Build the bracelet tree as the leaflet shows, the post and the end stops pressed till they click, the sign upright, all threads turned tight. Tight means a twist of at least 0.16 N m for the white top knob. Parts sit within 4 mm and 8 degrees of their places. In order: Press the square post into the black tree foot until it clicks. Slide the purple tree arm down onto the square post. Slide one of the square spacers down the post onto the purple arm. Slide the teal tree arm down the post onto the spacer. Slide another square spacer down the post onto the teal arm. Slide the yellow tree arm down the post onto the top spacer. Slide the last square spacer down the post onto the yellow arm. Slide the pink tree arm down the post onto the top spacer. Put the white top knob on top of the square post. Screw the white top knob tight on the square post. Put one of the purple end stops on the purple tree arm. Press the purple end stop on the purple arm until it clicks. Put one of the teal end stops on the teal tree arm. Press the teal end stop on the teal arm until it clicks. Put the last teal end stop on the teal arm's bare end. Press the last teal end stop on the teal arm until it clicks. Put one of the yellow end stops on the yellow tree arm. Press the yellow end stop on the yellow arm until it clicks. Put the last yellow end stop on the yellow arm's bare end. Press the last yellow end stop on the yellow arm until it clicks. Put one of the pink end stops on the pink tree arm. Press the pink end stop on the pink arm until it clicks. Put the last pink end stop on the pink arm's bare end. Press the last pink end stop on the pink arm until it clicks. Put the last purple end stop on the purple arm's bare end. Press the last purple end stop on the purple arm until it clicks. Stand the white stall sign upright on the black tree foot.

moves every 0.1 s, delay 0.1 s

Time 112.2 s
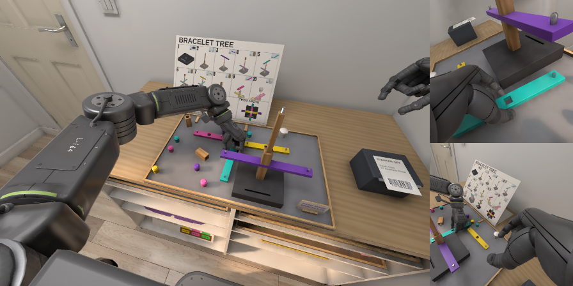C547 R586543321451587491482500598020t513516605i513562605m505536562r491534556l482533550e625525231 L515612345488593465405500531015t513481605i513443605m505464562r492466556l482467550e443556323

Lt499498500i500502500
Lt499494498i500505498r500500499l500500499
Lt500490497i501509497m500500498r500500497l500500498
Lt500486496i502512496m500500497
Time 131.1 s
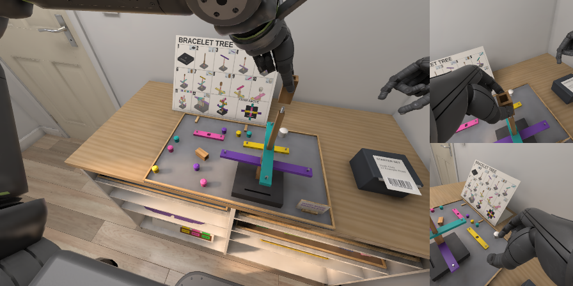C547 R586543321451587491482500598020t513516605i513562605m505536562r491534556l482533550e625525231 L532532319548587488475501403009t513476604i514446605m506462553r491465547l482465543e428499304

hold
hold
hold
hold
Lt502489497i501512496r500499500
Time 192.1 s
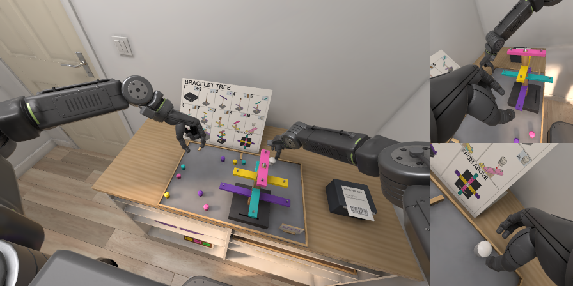C547 R565642369499599489509511599042t513512604i520566605m505566605r491534555l482533550e585559288 L485588332522587455409501458018t513481605i513439606m505464562r492466556l482467550e394547299

R500524498
R500527498
R499526498501500501500
R500520498
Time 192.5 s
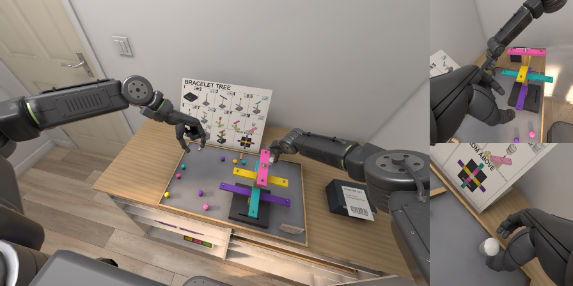C547 R565649369499599489509511599042t513512604i520566605m505566605r491534555l482533550e583564288 L485588332522587455409501458018t513481605i513439606m505464562r492466556l482467550e394547299

R501513498
R500506498
hold
R500500498
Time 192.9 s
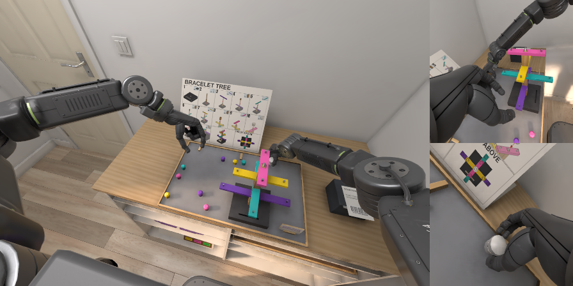C547 R565654369498599490509510599042t513512604i520566605m505566605r491534555l482533550e580569288 L485588332522587455409501458018t513481605i513439606m505464562r492466556l482467550e394547299

Rt500502500i500497500m500497500
Rt500505500i500495500m500495500
Ri500495500m500495500
Rt500504500i500495500m500495500
Rt500504500i500495500m500495500
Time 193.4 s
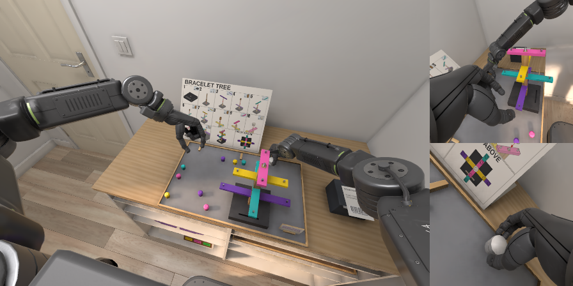C547 R565654369498599490509510599032t513516604i520562605m505562605r491534555l482533550e580569288 L485588332522587455409501458018t513481605i513439606m505464562r492466556l482467550e394547299

Rt500504500i500495500m500495500
Rt500499500i500495500m500499500
Rt500503499i500499499m500498499
Rt501511498i499497499m500495498r500500499l500500499
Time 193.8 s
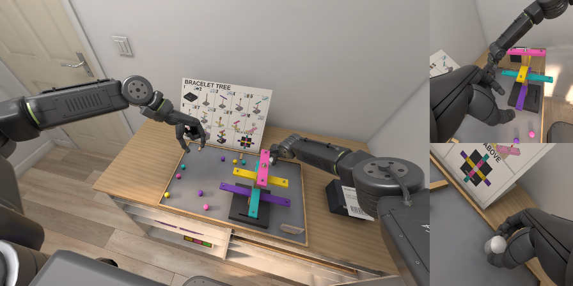C547 R565654369498599490509510599028t513517605i520558606m505558606r491534555l482533550e580569288 L485588332522587455409501458018t513481605i513439606m505464562r492466556l482467550e394547299

Rt501519495i499494498m500492497r500500497l500500498
Rt501519495i499492498m500492497l501500498
Ri499491498m500491497l501500498
Rt501517496r500500498l501500498
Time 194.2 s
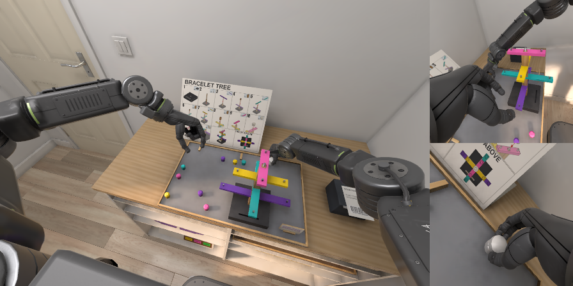C547 R565654369498599490509510599025t513520604i520558605m505558605r491534553l482533548e580569288 L485588332522587455409501458018t513481605i513439606m505464562r492466556l482467550e394547299

Rr500500498
Rr500500498l500500498
hold
Rr500500498l500500498
R500496498
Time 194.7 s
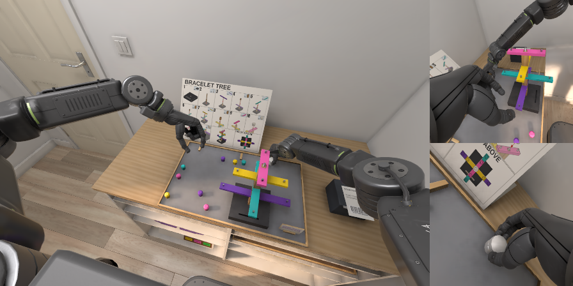C547 R565654369498599490509510599025t513520604i520557605m505558605r492534550l482533545e580569288 L485588332522587455409501458018t513481605i513439606m505464562r492466556l482467550e394547299

R500491498500499499500
R501480496502495499500r500501498l500501499
R500468490503489498500
R500457481505481496500
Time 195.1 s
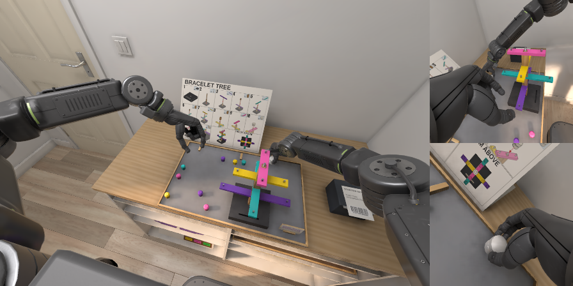C547 R565651369500600491507509599025t513520604i520557605m505558605r492534548l482534544e582567288 L486588332522586455409501458018t513481605i513439606m505464562r492466556l482467550e394547299

R500452470507472494500
R499451462508466492500
R499452457508462491500
R498453456507460490500e540465468 Le502501502
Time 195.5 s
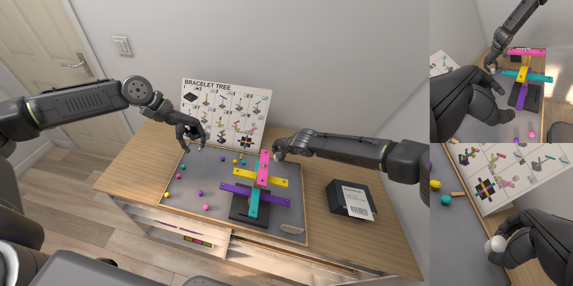C547 R565633359510599502471501596025t513520604i520557605m505558605r492535548l482534543e600551280 L485588332522586455409501458018t513481605i513439606m505464562r492466556l482467550e394547299

R497455456506459488500e535468467
R496455456504459487500e529472469
R495456456503460485500e525473469
R494456456502460484500e521474470
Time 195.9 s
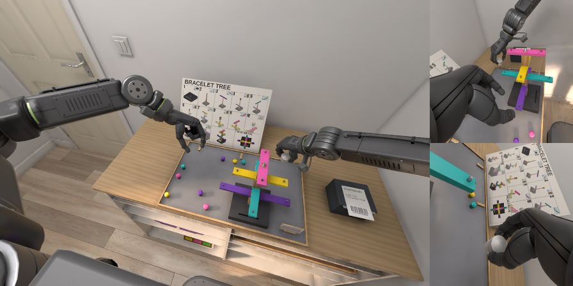C547 R565619346521596516432503573025t513520604i520557605m505558605r492535548l482534543e611541269 L485588332522586455409501458018t513481605i513439606m505464562r492466556l482467550e394548300

R492458455501460484500
R491458454499460484500
R489459453497461483500
R486459452496461483500
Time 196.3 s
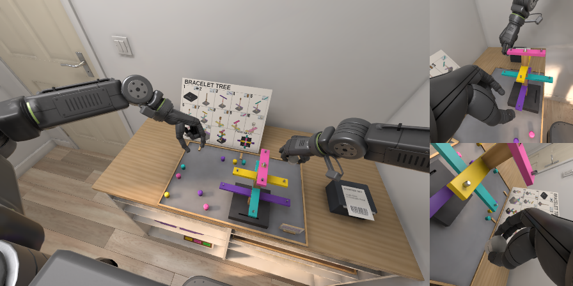C547 R563606334528592528410515542025t513520604i520557605m505558605r492535548l482534543e615534262 L485588332522586455409501458018t513481605i513439606m505464562r492466556l482467550e394547300

R483460451494461484500
R481460453492461486500
R477461454489461487500e493477500
R472461461486462490500e486476510
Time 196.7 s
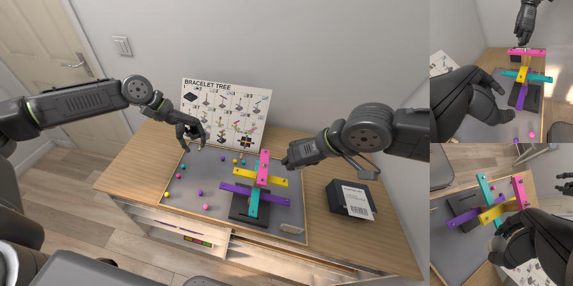C547 R556591317530588536406535494025t513520604i520557605m505558605r492535548l482534543e616525256 L485588332522587455409501458018t513481605i513439606m505464562r492466556l482467550e394547300

R465461469482463494500e477478523
R460465486478465500500e467484537
R456471506474469505500e457495551
R456482522474474508500e451503556
